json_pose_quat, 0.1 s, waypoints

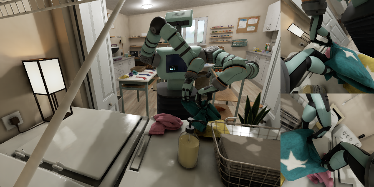R 417 -13 167, 0 -1 -100, 78 -63 0, 0, tips 13 27 104, 18 38 104, 4 39 105. L 490 46 167, 0 0 -100, 40 92 0, 1, tips 15 -32 105, 20 -45 106, 4 -46 105. Base. Camera 1105 -193 470, -93 -9 -35, -8 100 -6
{"right": {"position": [0.417, -0.013, 0.167], "rotation": [0.002, 0.903, 0.430, -0.003], "gripper": 0.000, "thumb": [0.013, 0.027, 0.104], "index": [0.018, 0.038, 0.104], "middle": [0.004, 0.039, 0.105]}, "left": {"position": [0.490, 0.046, 0.167], "rotation": [0.003, -0.206, -0.979, -0.002], "gripper": 0.001, "thumb": [0.015, -0.032, 0.105], "index": [0.020, -0.045, 0.106], "middle": [0.004, -0.046, 0.105]}, "base": [0.000, 0.000, 0.000]}

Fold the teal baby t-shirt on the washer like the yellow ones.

{"right": {"position": [0.418, -0.010, 0.135], "thumb": [0.016, 0.052, 0.094], "index": [0.015, 0.023, 0.097], "middle": [0.004, 0.030, 0.100]}, "left": {"position": [0.490, 0.049, 0.135], "rotation": [0.003, -0.207, -0.978, -0.002], "gripper": 0.000, "thumb": [0.016, -0.058, 0.093], "index": [0.016, -0.029, 0.098], "middle": [0.004, -0.038, 0.101]}}
